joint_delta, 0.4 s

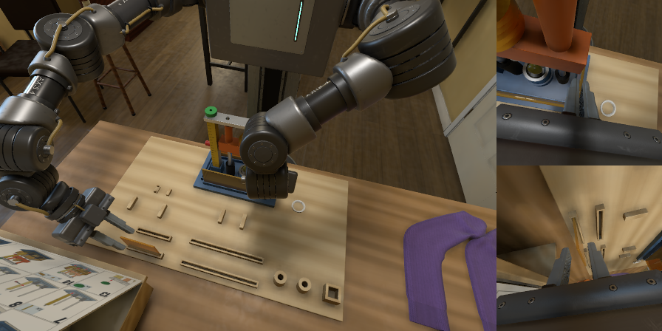R joints 88 17 -106 37 -62 44 29, 692 -189 882, 0 57 -82, -100 0 0, 28. L joints 104 2 -131 82 -61 56 -15, 441 102 898, -61 0 -79, 0 100 0, 3. Torso joints 704. Base. Camera 829 128 1442, -59 -14 -80, -26 96 2

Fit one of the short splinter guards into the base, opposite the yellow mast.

R487489501491511495504500 L495503505507503474511497 B500500500
